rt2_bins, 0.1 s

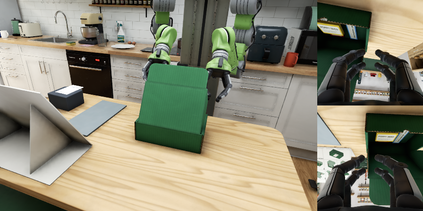R 455 -107 1041, 74 3 -67, -8 100 -4, 22, tips 18 -19 147, 18 19 147, -18 19 147, -18 -19 147. L 462 137 1027, 65 2 -76, -12 99 -8, 22, tips 18 19 146, 18 -19 147, -18 -18 146, -18 20 146. Base. Camera 1168 159 1309, -85 -29 -44, -33 94 3

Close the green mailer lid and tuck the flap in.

0 126 129 137 115 127 140 210 128 128 128 128 128 128 128 128 128 128 128 128 132 139 131 129 139 126 210 128 128 128 128 128 128 128 128 128 128 128 128 128 128 128
